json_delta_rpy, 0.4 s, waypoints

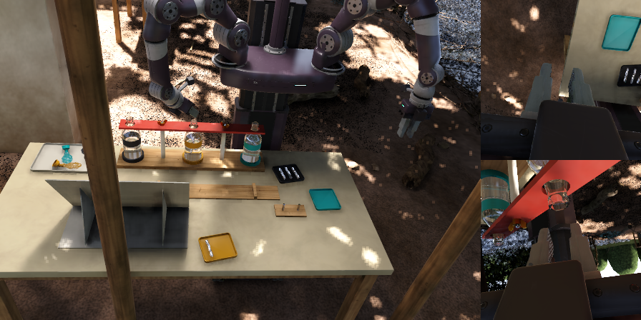R 99 -321 259, -54 46 -71, -66 -75 1, 24. L 323 431 351, 0 0 -100, -2 -100 0, 24. Base. Camera 1399 -313 1071, -77 12 -62, 8 99 10

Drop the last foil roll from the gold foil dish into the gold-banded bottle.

{"right": {"position": {"x": 76.5, "y": 0.9, "z": 26.2}, "rotation": {"roll": -0.2, "pitch": -0.1, "yaw": 0.5}}, "left": {"position": {"x": 0.4, "y": 0.8, "z": -0.5}, "rotation": {"roll": -0.1, "pitch": 0.0, "yaw": 0.0}}}
